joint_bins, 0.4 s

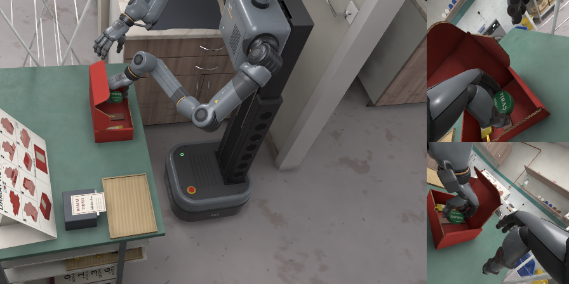R joints 28 74 -57 119 23 -22 48, 562 -165 175, 26 17 -95, 78 54 31, 84, tips 17 -3 124, 28 96 125, 6 97 125, -17 97 121. L joints 41 27 -68 97 10 -79 75, 565 4 93, 1 9 -100, -100 0 -1, 48, tips 16 -8 124, 26 -74 125, 6 -72 124, -14 -66 121. Torso joints 799. Base. Camera 783 1263 1580, -31 -52 -79, -95 25 20

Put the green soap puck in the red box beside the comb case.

128 128 128 127 128 128 128 222 128 128 128 128 128 128 128 128 128 128 128 128 130 126 127 124 129 131 127 88 128 128 128 128 128 128 128 128 128 128 128 128 128 128 128 128
